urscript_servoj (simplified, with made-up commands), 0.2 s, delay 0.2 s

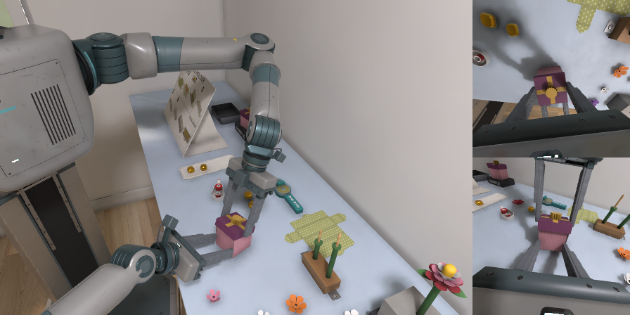R joints 57 22 -96 111 -150 30 -151, 474 176 37, 17 83 -53, 98 -21 -1, 56. L joints 84 59 -103 118 -85 60 -48, 487 235 81, -8 -36 -93, 98 -21 0, 76. Torso joints 734. Base. Camera 808 -215 688, -47 67 -58, 82 57 -1
right: servoj([1.0013, 0.3920, -1.6761, 1.9443, -2.6096, 0.5211, -2.6276])
right: rq_move(144)
left: servoj([1.4665, 1.0350, -1.8036, 2.0541, -1.4899, 1.0415, -0.8387])
left: rq_move(103)
set_torso([0.734])
set_base([0.000, 0.000, 0.0000])

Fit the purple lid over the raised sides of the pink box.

right: servoj([0.9986, 0.3955, -1.6755, 1.9472, -2.6122, 0.5216, -2.6275])
left: servoj([1.5352, 0.9077, -1.8794, 2.1292, -1.6973, 1.1758, -0.5530])
left: rq_move(106)
set_base([0.000, 0.000, -0.0001])
